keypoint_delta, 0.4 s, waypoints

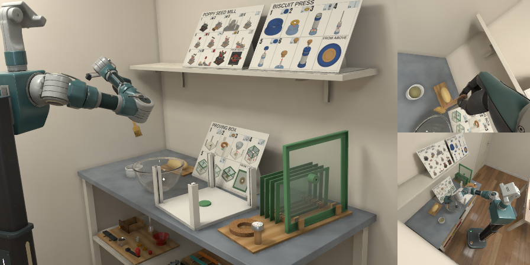R -373 287 1985, 29 96 6, 26 -13 96, 0, tips 16 38 124, 17 54 125, 7 45 63, -10 43 56, -22 41 51. Base. Camera 710, -1 23 97, 100 5 0

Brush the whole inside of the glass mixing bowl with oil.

R610530477454507473447514484t501511496i502488496m500499501r500499500l501499501 B500500500
